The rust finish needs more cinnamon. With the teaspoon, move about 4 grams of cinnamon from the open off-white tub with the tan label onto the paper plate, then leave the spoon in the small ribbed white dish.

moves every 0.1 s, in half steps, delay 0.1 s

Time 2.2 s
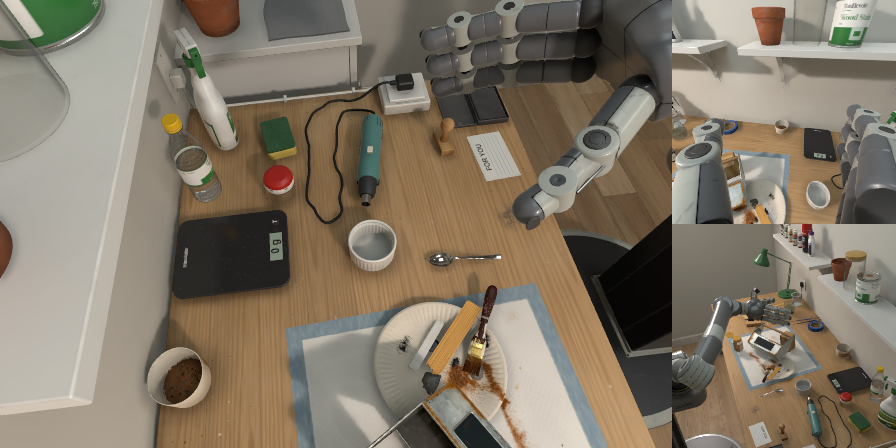C559 R529570315408529475476505597152t500408676i530590678m500590678r470590678e621559427

hold
Ri500503499r500503499
Ri500513494r500513494
Ri500520490r500520490
Ri500528483r500528483
Ri500521485r500521485
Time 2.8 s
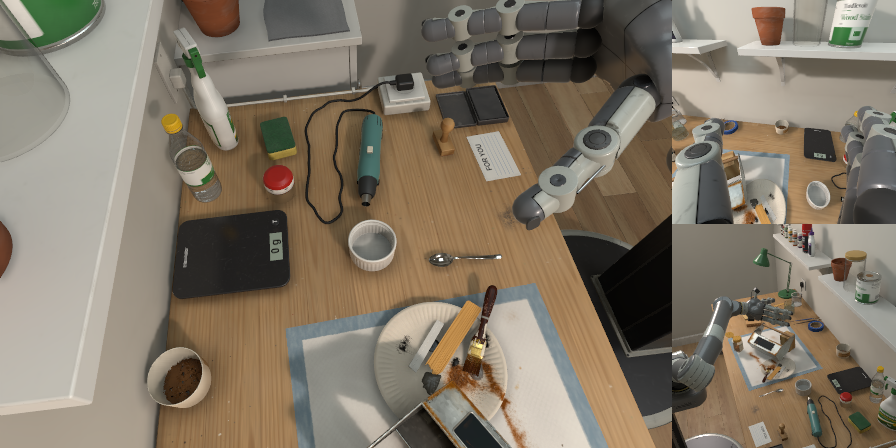C559 R529570315408529475476505597152t500408676i530606671m500590678r470606671e621559427

Ri500511491r500511491
Ri500505496r500505496
hold
Rt500501500i500507494m500499500r500507494
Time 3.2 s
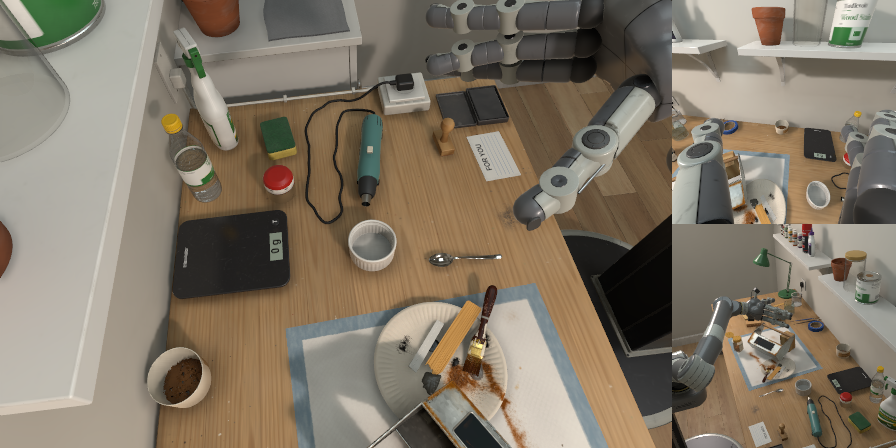C559 R529570315408529475476505597152t500407676i530619662m500590678r470619662e621559427

R500504500503498499500t500509500m500491500
R497508501509496497500t500512500m500488500
R497514503516494495500t500511499m500489499
R496522505525492495500t500509499m500490499
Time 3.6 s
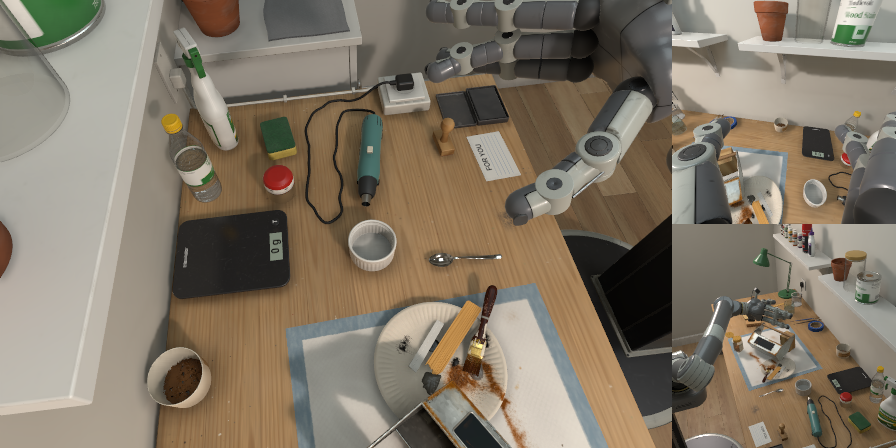C559 R529572316409532475474501596139t500417677i530624657m500579679r470624657e621558427

R494526506529490495500t500507500m500489500
R494530506533488496500t500507500m500488500
R494532504534488498500t500507500m500488500
R496532505534488500500t500507500m500488500
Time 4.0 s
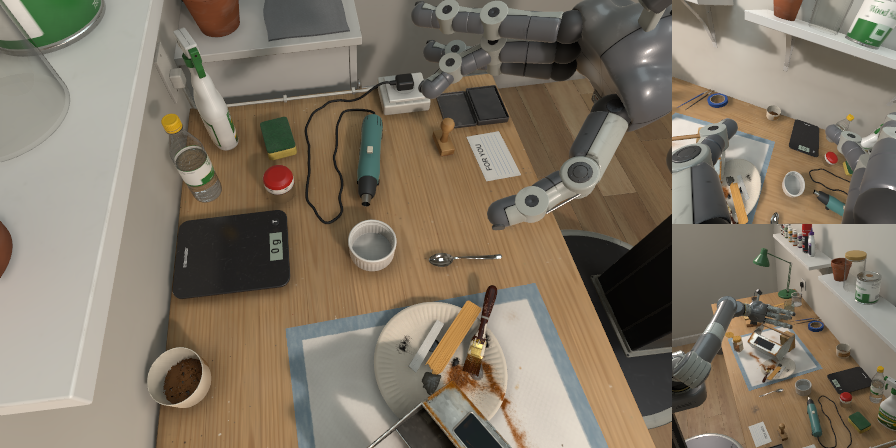C559 R527578317412540476466480592117t500426676i530625657m500566678r470625657e624555426

R496530505532486498500t500508500m500488500
R498530508531486495500t500508499m500488500
R498528508532484493500t500509499m500488497
R498530506532484493500t500509500m500488492
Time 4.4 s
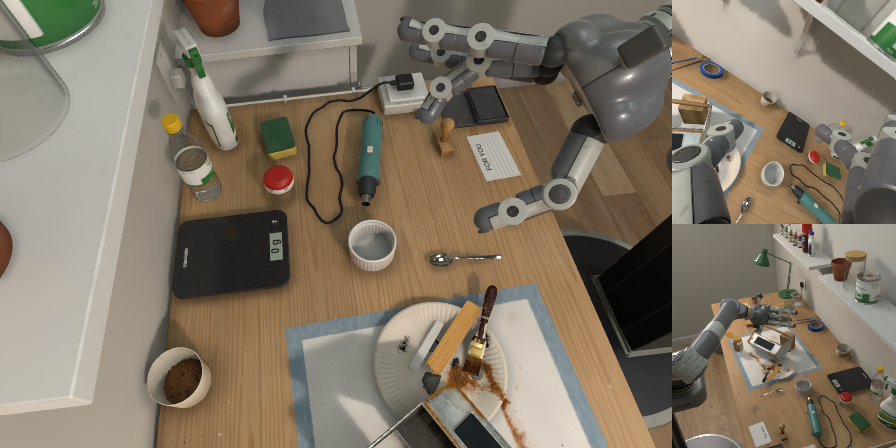C559 R527585318415547478456459580094t500435676i530625657m500551678r470625657e626551424

R498530506531484495500t500509500m500487486
R500532506530484497500t500510500m500488485
R500530506530482497500t500510500m500489490
R502530507528482497500t500510497m500490496
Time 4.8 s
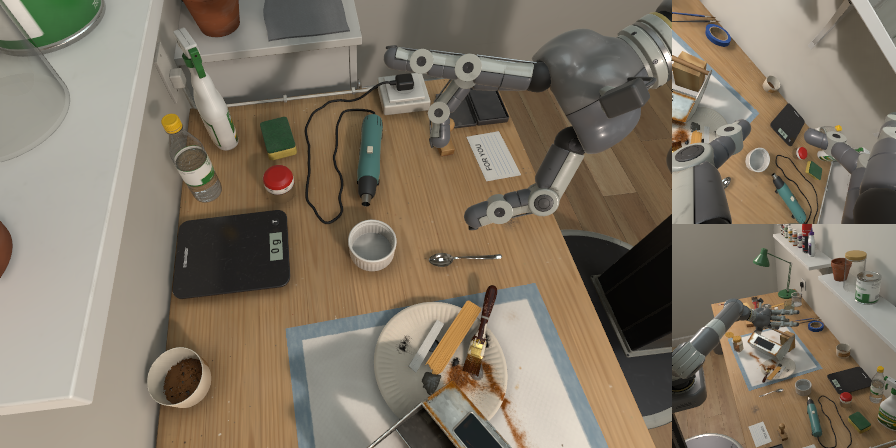C559 R527592320419555479445443561066t500445676i530625657m500534662r470625657e627547422

R502530507529482495500t500512490m500494499
R503530509530480493500t500512486m500495500
R504530508529480495500t500512485m500495500
R504530508528480497500t500511490m500495500
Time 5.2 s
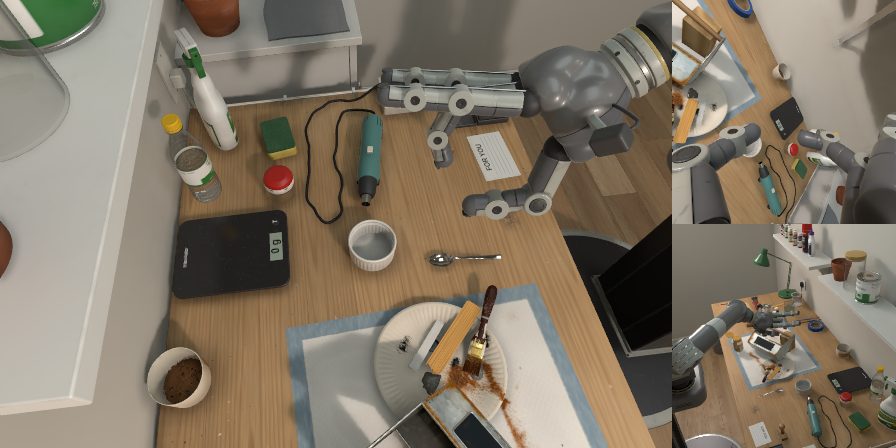C559 R527599321424563481435434538043t500460665i530625657m500526660r470625657e628544420

R504530508528480497500t500508495
R504530508527478494500t500506499
R506530508525478493500t500505501
R508530509525478493500t500507501
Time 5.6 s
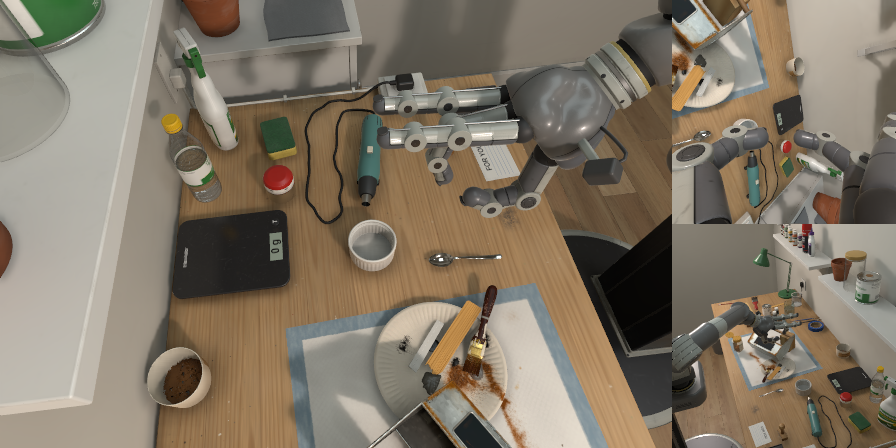C559 R528606323430569483429430511029t500470657i530625657m500522660r470625657e629542417

R508532509525476493500t500504499i500499501m500496498r500499501
R508530509525476493500t500503500i500500499m500499500r500500499
R510530509525476493500t500501499i500499500m500496499r500499500
R510530507525476495500t500504498i500496503m500493497r500496503
